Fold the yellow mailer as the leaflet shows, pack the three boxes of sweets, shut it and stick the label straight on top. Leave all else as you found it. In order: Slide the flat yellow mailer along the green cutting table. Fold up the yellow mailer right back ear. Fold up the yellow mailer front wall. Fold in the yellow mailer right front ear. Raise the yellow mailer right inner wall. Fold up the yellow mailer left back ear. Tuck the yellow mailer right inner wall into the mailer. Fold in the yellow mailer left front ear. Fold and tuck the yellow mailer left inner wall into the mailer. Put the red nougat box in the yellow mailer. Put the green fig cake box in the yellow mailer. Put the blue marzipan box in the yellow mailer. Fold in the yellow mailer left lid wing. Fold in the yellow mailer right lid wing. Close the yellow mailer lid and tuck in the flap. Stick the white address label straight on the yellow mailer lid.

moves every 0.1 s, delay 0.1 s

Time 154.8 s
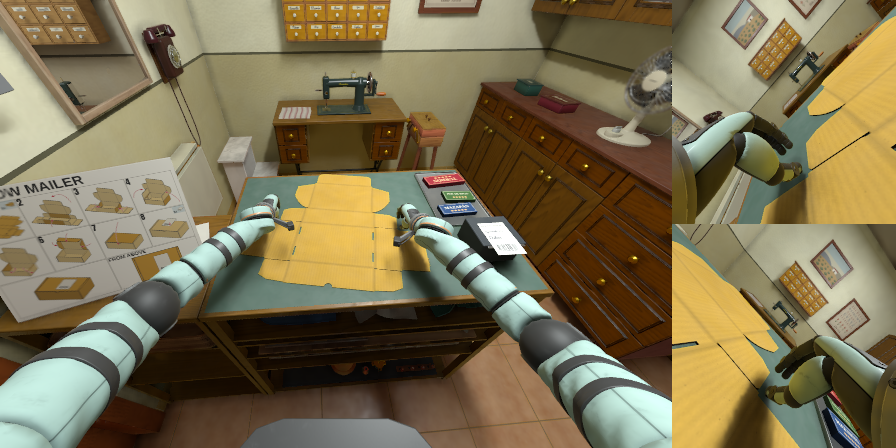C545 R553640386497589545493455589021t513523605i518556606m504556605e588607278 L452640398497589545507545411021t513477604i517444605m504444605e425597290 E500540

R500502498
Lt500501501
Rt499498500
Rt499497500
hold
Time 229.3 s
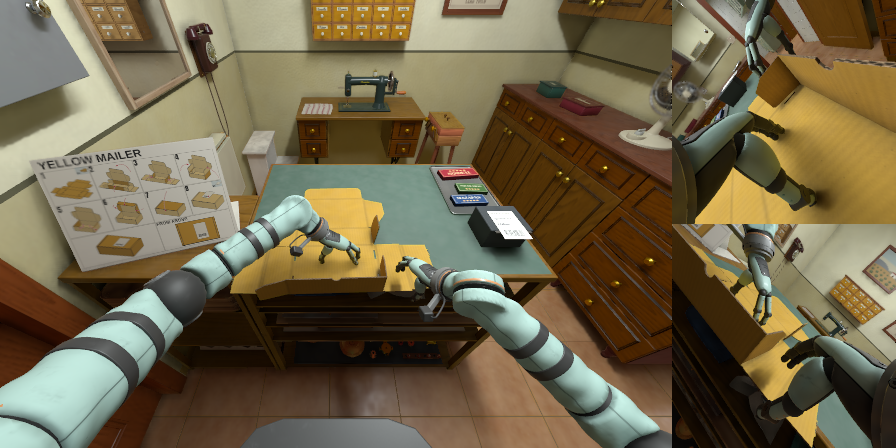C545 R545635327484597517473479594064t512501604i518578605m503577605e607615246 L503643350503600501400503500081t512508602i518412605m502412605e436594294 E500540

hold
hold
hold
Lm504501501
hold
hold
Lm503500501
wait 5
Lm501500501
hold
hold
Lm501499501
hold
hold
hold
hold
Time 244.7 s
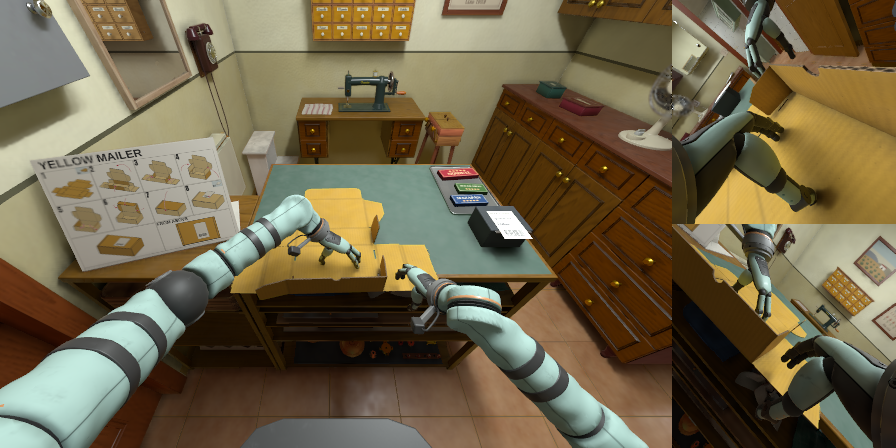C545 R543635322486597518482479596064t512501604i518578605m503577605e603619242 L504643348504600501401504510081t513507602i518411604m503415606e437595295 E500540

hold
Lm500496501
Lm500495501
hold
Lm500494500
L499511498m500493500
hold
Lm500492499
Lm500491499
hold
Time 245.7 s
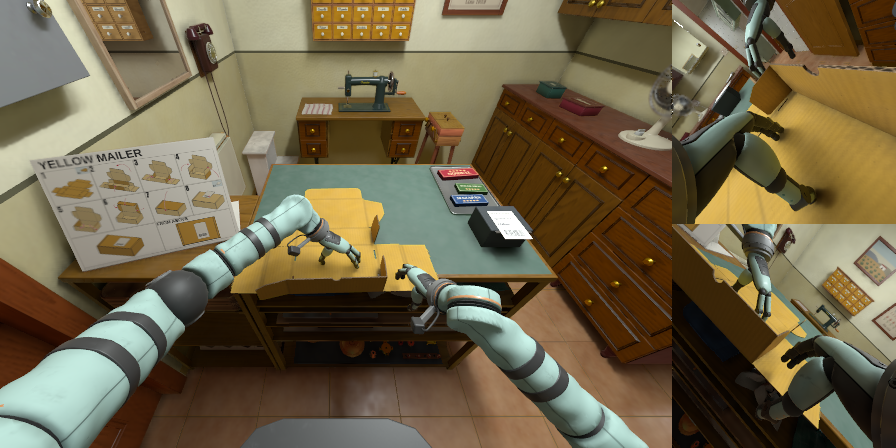C545 R543635322486597518482479596064t512501604i518578605m503577605e603619241 L504643348503600501401503510081t513507602i518411604m503412606e437594295 E500540

Lm500493499
hold
Lm500496500
Lm500499500
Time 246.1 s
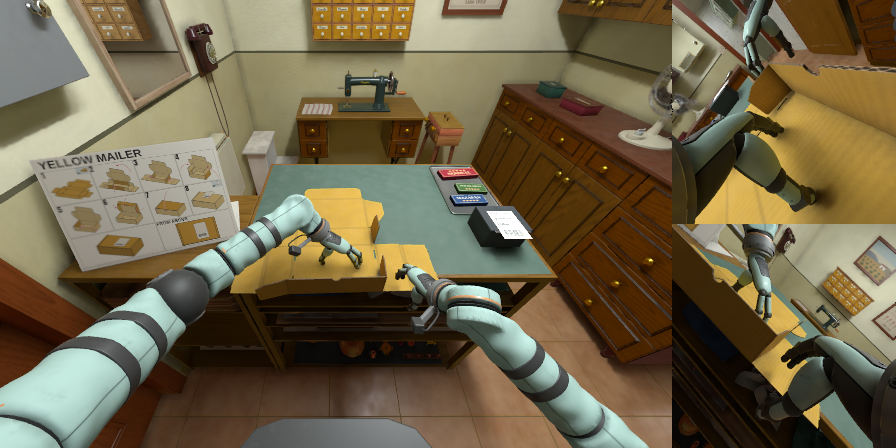C545 R543635322486597518482479596064t512501604i518578605m503577605e603619241 L504643348502600501401502510081t513507602i518411604m504406605e437594295 E500540

Lm500500501
Lm500501501
Lm500502501
Lm500503501
hold
Lm500504501
Lm500505501
R500499500500499499500
R501499500500496498500 L498509498m500506501
R503498500501493495500 L498508499m500507502
R504498500502489492500 L497507499
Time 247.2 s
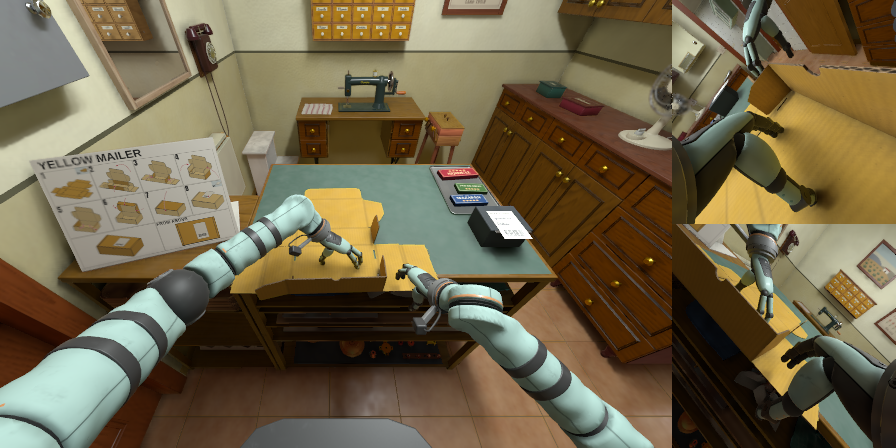C545 R543635322487598518478480595064t512501604i518578605m503577605e604619242 L504643348502600501401502510081t513508602i518411604m503407604e437594295 E500540

R506499500502486491500 Lm500508502
R507499500502485491500
R507498500503485490500t500501500i500499500 Lm500509502
R506498500503485490500 Lm500510502
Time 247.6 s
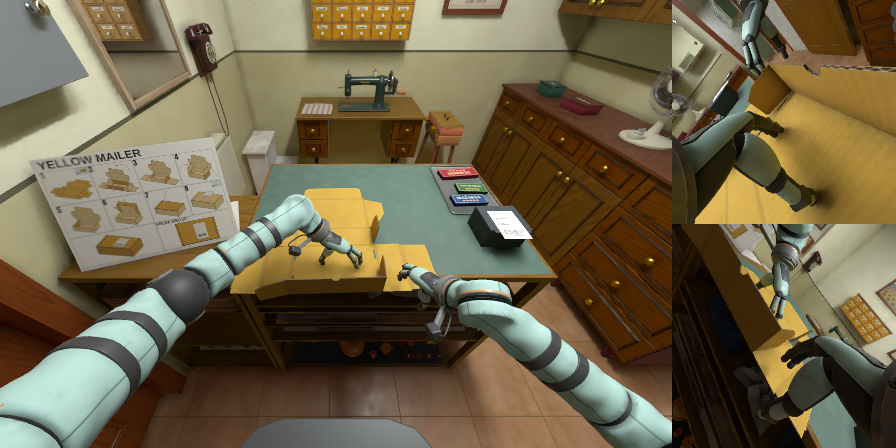C545 R546635322497598520456481587064t512501604i518578605m503577605e611612244 L504643347502600501401502510081t513508602i518411604m504407604e437594295 E500540

R506499500502484490500
R506499500502485490500 Lm500511502
R506498500502485490500m500499500
R506498500502485490500 Lm500512503
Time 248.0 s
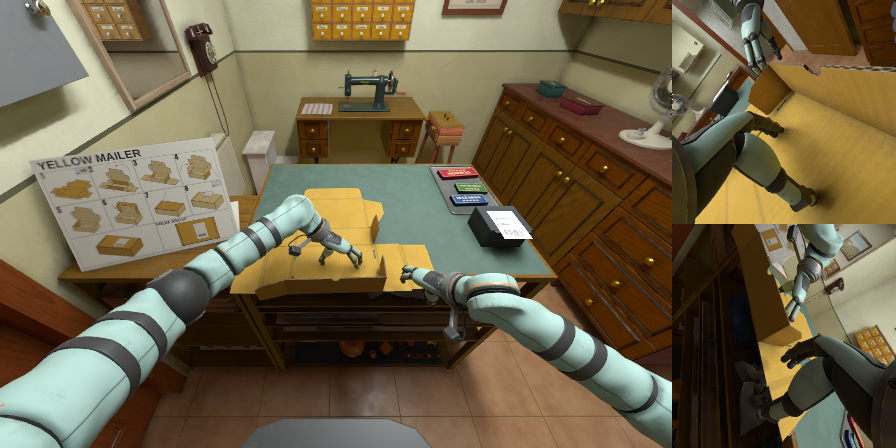C545 R550634322507597525434486574063t512502604i518577605m503577605e618604247 L504643347502600501401502511081t513508602i518411604m503407604e436594295 E500540

R506499500503485490500 Lm500512503
R507499499503485490500 Lm500512503
R507498500502485490500 L497507498m500513502
R506499500502485490500 Lm500513502
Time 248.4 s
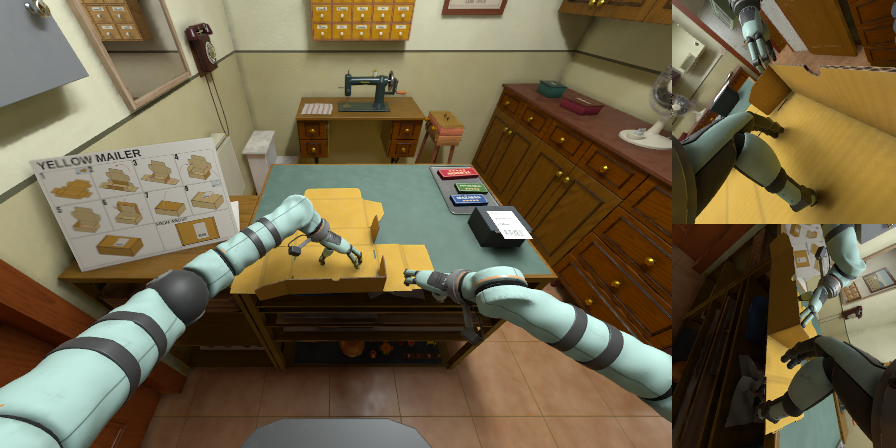C545 R553634322516594531417495556062t512502604i518577605m503577605e622596250 L504643347503600501401502511081t513508602i518411604m503408605e436594295 E500540

R506499500502485491500
R507499499502485490500 Lm500513502
R507499499502485490500i500499500 Lm500514502
R507499499502485490500
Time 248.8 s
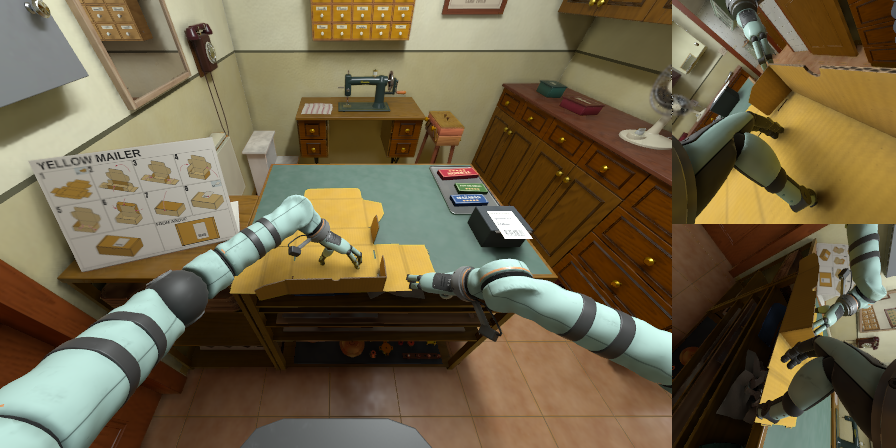C545 R557634322521590539407507535062t512502604i518577605m503576605e625588252 L504643347503600501401503511081t513509602i518411604m503410605e436594294 E500540

R506498500503485490500
R507498500503485490500
R507499500502485490500t501501500m500499500
R507499500502485490500
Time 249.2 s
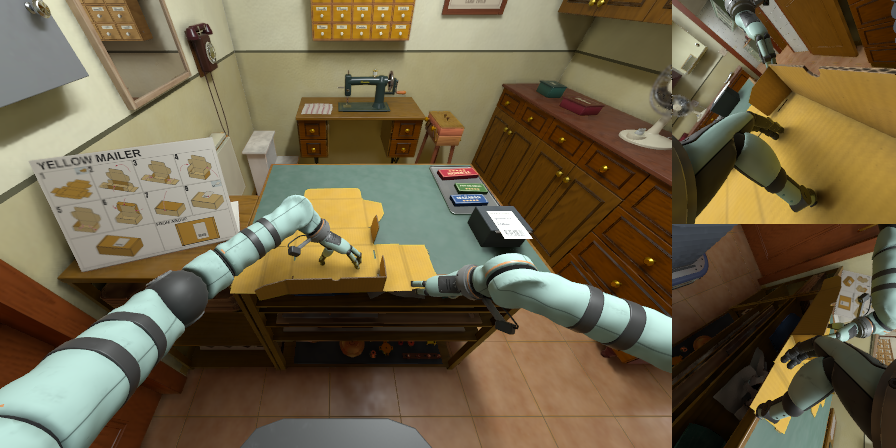C545 R561634322524584548403521513062t512502604i518576605m503576605e627582254 L504643347503600501401503511081t513508602i518411604m504412605e436594294 E500540

R507499499502485490500 Lm500510501
R507499499502485490500 Lm500509501
R507499500503486490500t500501500i500499500
R508500500504487491500 Lm500508502
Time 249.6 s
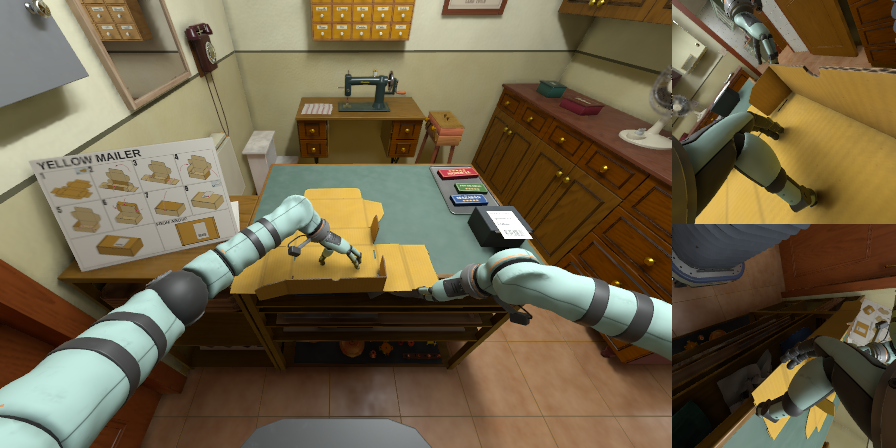C545 R564634322525578557407535492061t513503604i518576605m503576605e628577255 L504643347503600501401503511081t513508602i518411604m504412605e436594294 E500540

R507503499505490494500
R507508498508497497500 Lm500507502
R507513498512503501500m500499500 Lt504498501
R506516497514506504500
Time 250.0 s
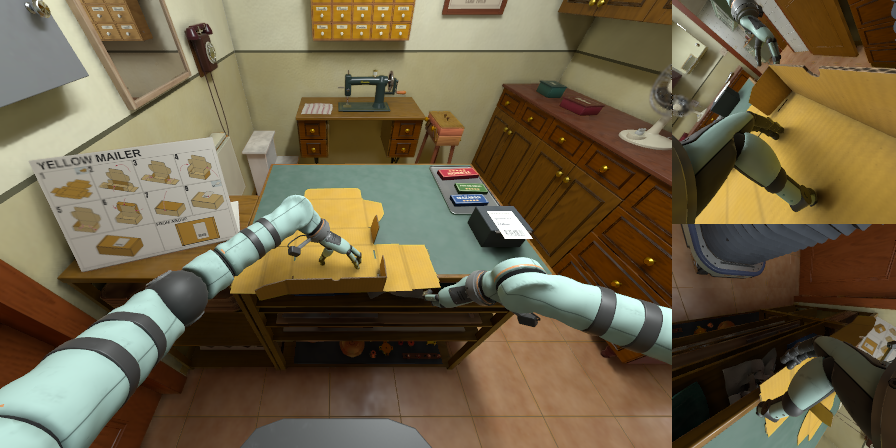C545 R568636322524570567411543487060t513503604i518575605m503576605e630577253 L504643347503600501401503511081t513508602i518411604m504412606e436594294 E500540

R506516497515508506500 Lm500507502
R505517497516509506500 Lm499506501
R505516499515508505500
R505514503513507505500 Lm499505501
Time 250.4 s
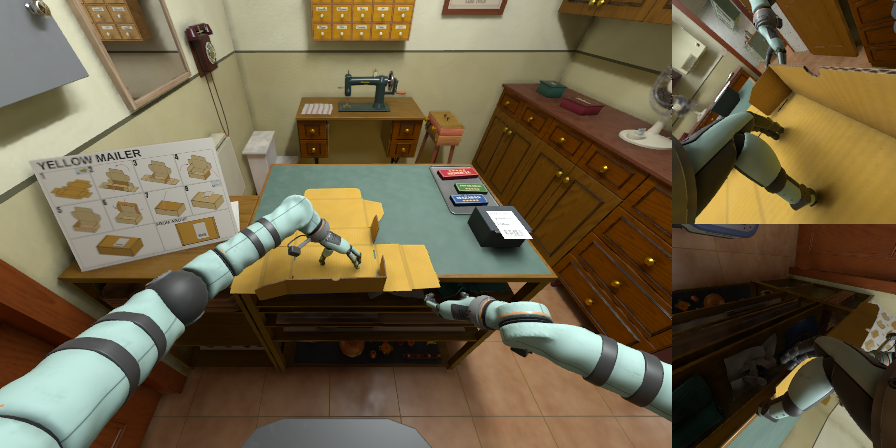C545 R571644322527556579407536507059t513503604i518575605m503575605e629588240 L504643347503600501401503511081t513508602i518411604m504412606e436594294 E500540

R504511508510506504500
R501506516 Lt504499500m500505501
R499501519502501500500 Lm500504501
R498499516501501500500
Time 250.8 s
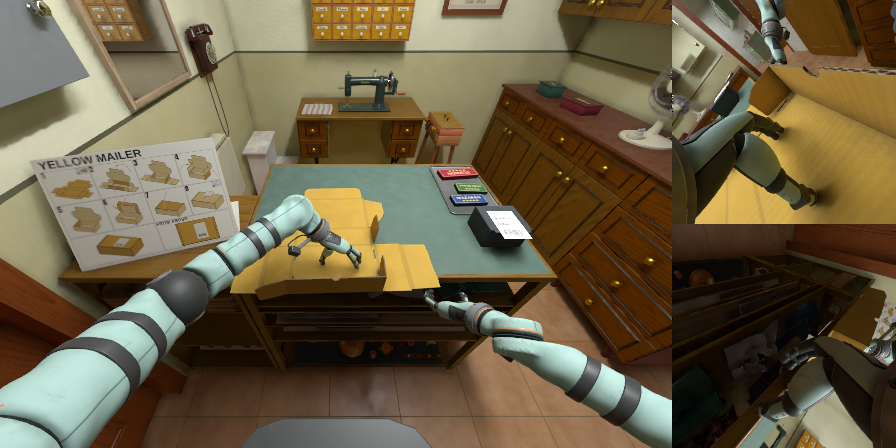C545 R573648327530547583406530516059t513503604i518575605m503575605e625599233 L504643348503600501401503511081t513508602i518411604m503412605e436594295 E500540

R498496510
R499490504 Lm499503501
R499482502499499501500
R498473501497498501500e510481509
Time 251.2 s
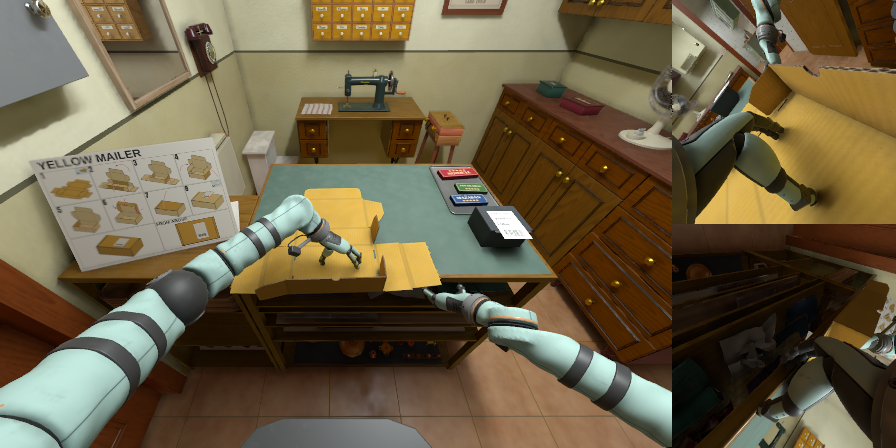C545 R572645331530547583406530517059t513503604i518575605m504575605e624599237 L504643347503600501401503511081t513508602i518411604m504412605e436594295 E500540

R495467501496497501500e511475513
R492465502495496502500 Lm499502502
R489465503493494502500
R485466504491492502500
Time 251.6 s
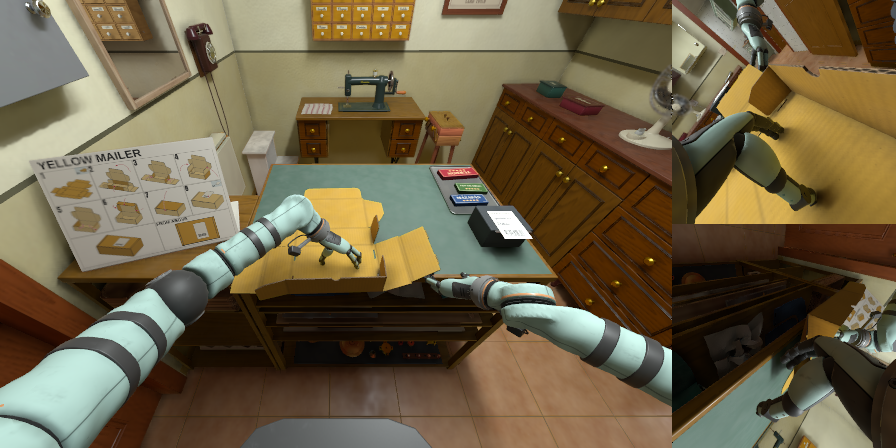C545 R570632331525553581405529510059t513503604i518575605m504575605e629588242 L504643347503600501401503511081t513508602i518411604m504412605e436594295 E500540

R481468504490490503500 Lm499501501
R478471504489490505500
R476474504488491506500
R474479504488492507500
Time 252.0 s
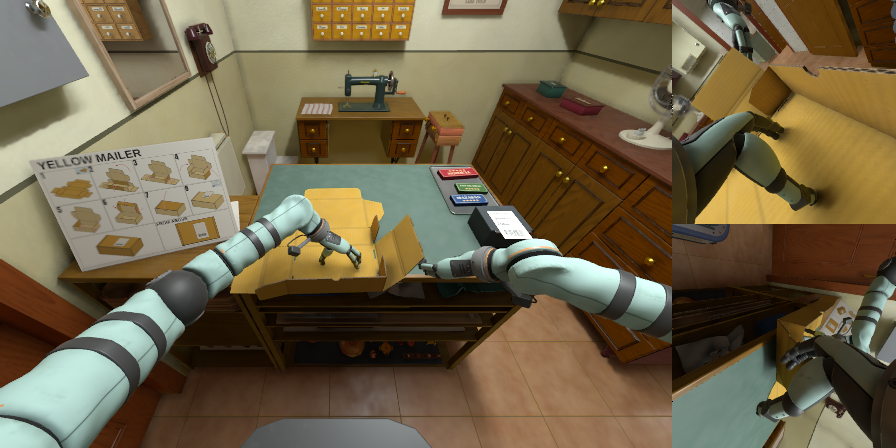C545 R561619333511566574403524492059t513503604i518575605m504575605e631572253 L504643347503600501401503511081t513507602i518411604m504412606e436594295 E500540

R473483503488492508500
R474487503489490507500 Lm499500501
R479491504492490505500m499500500
R484495503495492504500
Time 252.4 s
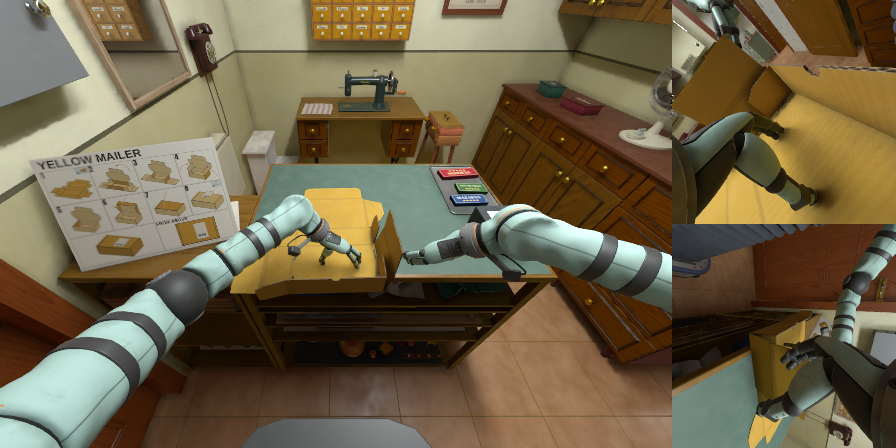C545 R550613334494578563404512476059t513503604i518575605m504574605e627568263 L504643347503600501401503511081t513507602i518411604m504411606e436594294 E500540

R490496501497494502500
Lm499499500
hold
Rm500501500
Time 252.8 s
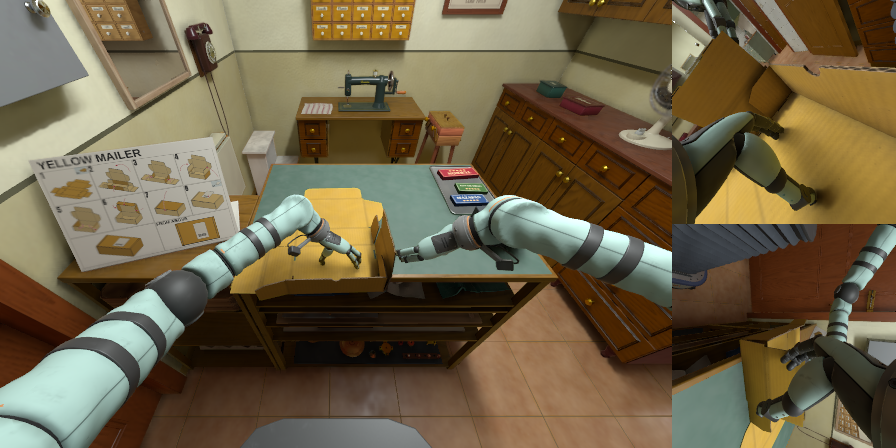C545 R547612334488580559406509468059t513503604i518575605m503574605e625570267 L504643347503600501401503511081t513507602i518411604m504411605e436594294 E500540

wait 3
Rm501502500 Lm498499501
hold
Lm498498501
hold
R501501501499501502500
R503503501499503506500
R507505500498506510500
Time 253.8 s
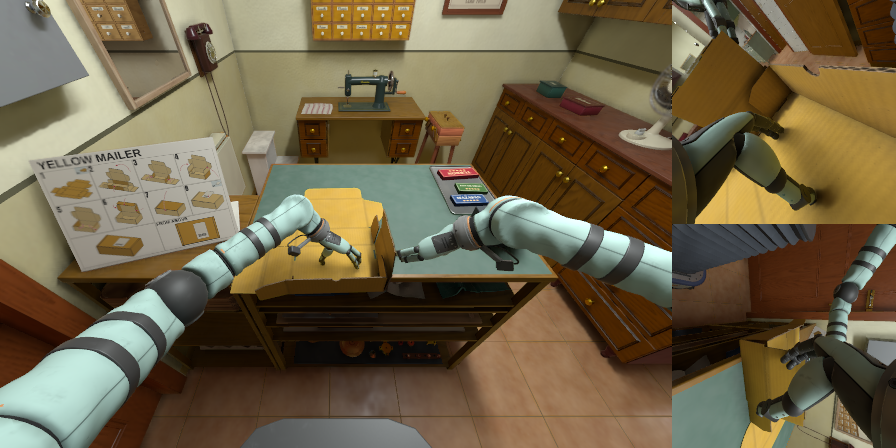C545 R547613334487580559405507469059t513503604i518575605m504575605e625570267 L504643347503600501401503511081t513507602i518411604m503411606e436594294 E500540

R511507500497508513500 Lm498498500
R514509501497509514500
R514509501498509515500
R513509500498509515500
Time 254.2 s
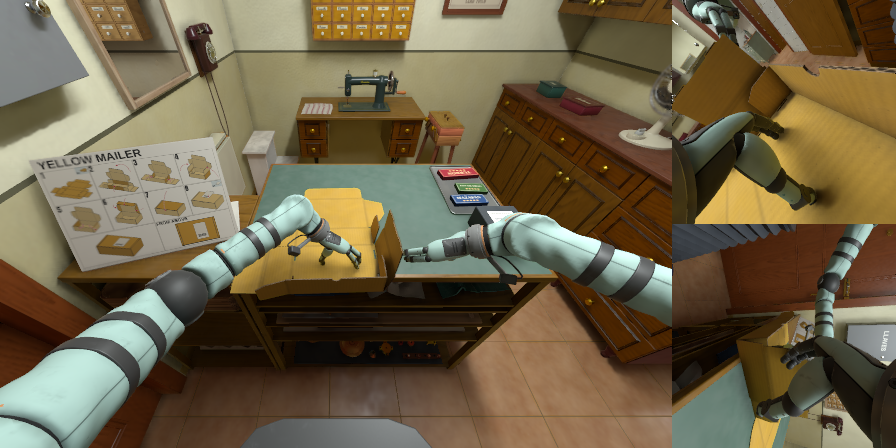C545 R551616334479579557403488480059t513503604i518575605m504575605e628575260 L504643347503600501401503511081t513507602i518411604m503411605e436594294 E500540

R514509501497508515500m500500501 Lm499497500
R518511501497506512500
R524514502497503508500m499500500
R531509502495502503500
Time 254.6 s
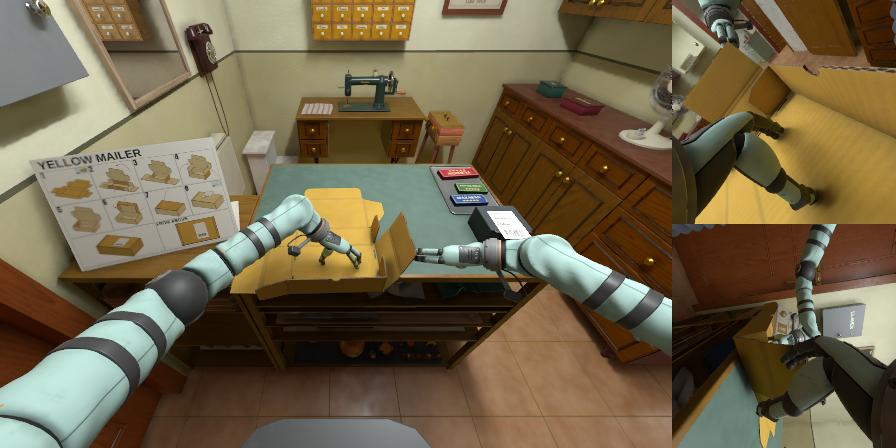C545 R558620335468576557406467492059t513503604i518575605m504576606e628584251 L504643347503600501401502511081t513507602i518411604m503411605e436594295 E500540

R535500502494501499500t500499500i500501500m500501499
R531494502494501497500
R522490502494502497500
R512491501
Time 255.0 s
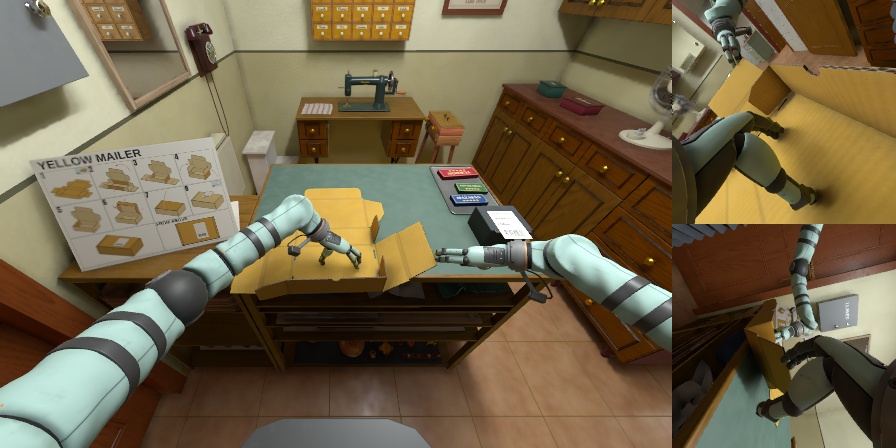C545 R572622335468580551406465497060t513503604i518576605m503576605e629583248 L503643347502600501401502511081t513507602i518411604m504411605e436594295 E500540

R504495500499500498500 Lm498496500
hold
hold
hold
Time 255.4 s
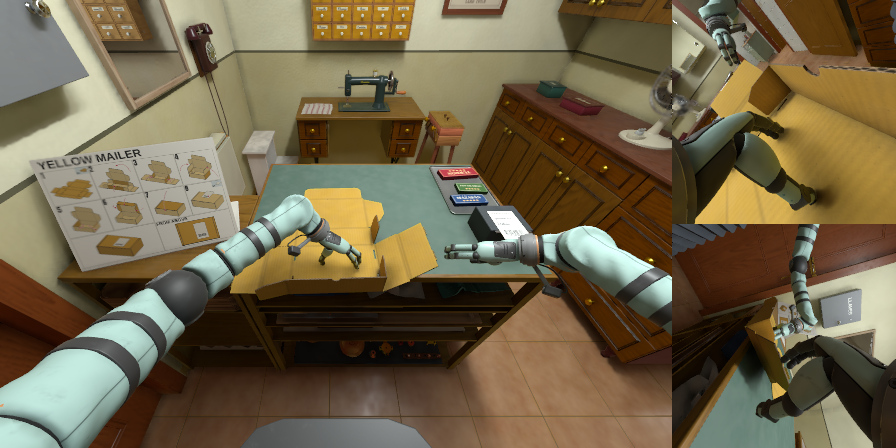C545 R576620335471582549406467499061t513503604i518576605m504576605e630580248 L503643347502600501401502511081t513507602i518411604m503410605e436594295 E500540

hold
Lm499498500
hold
L498507499m500499500
hold
Lm500500501
hold
Lm500501501
R499499500
hold
Lm500502500
Lm500502501
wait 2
Lm500503501
hold
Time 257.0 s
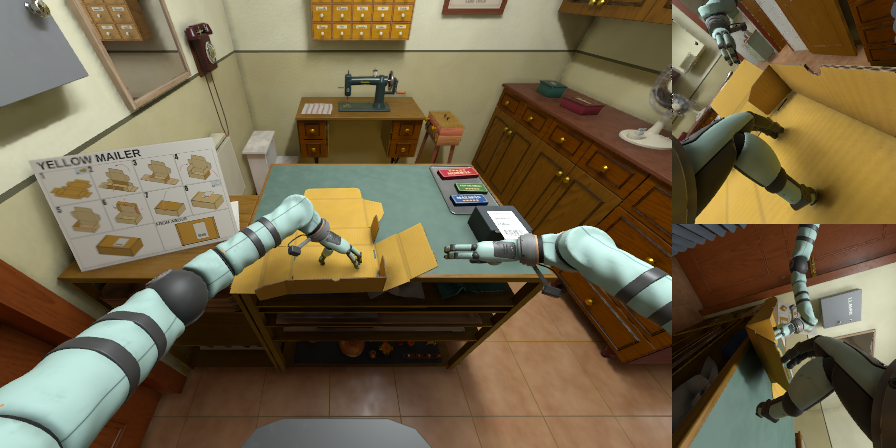C545 R576620335471582549406467499061t513503604i518576605m504576605e630580248 L503643347502600501401502510081t514508602i518411604m503409605e436594294 E500540

Lm501503501
hold
Lm501504501
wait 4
Lm500505502
hold
hold
hold
Lm501506501
hold
hold
hold
Lm501506502
hold
hold
Lm501507502
hold
hold
hold
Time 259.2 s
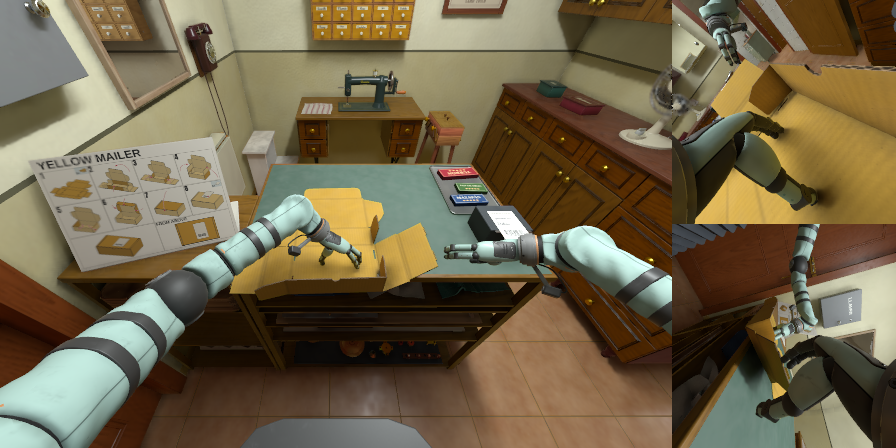C545 R576620335471582549406467499061t513503604i518576605m504576605e630580248 L504643347502600501401502510081t514508602i518411604m503410605e436594294 E500540

hold
hold
Lm500508501
hold
hold
hold
hold
hold
hold
Lm501508502
hold
hold
hold
hold
Lm501509501
hold
hold
Lm501509502
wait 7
Lm501510502
hold
hold
hold
hold
hold
R495493501498501498500t500499500i500501500m500501500
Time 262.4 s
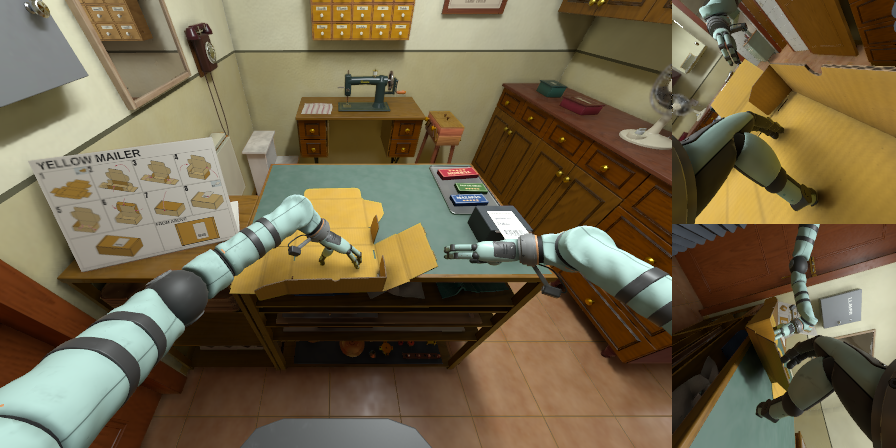C545 R576620335471582549406467499061t513503604i518576605m504576605e630580248 L504643347503600501401503510081t514508602i518411604m503410605e436594294 E500540

R490487502495503496500t500498500i500502500m500502500
R483480503491504493500e502471517
R477475504488505492500t500498500i500502500e499466524 L496506499
R468478503488505493500t500498500i500502500m500502500 L495500501499496501500
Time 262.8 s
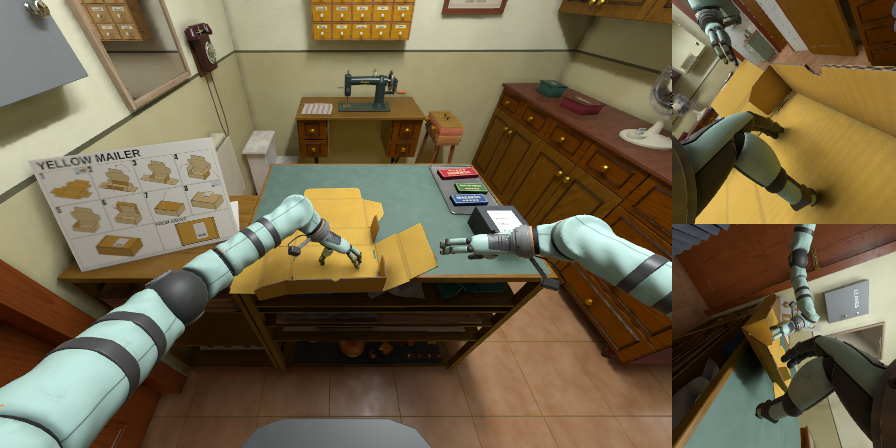C545 R572615336478587544404473504064t513502604i518577605m504578605e630573252 L503643347503600501401503510081t514508602i518411604m503410605e436594294 E500540

R458484501489504494500t500498500i500502500 L493492504499493501500t502494502i500503501m500514501
R449490499490504496500t500498500i500502500m500502500 L488480508500489501500t499501501i500500501m500510501
R446495497490504498500t500498500i500502500m500502500 L483472511501485499500t497499502i500503501m499501499
R444499495491504499500t500498500i500502500m500502500 L474475512502485494500t497501501i500502501m499493499
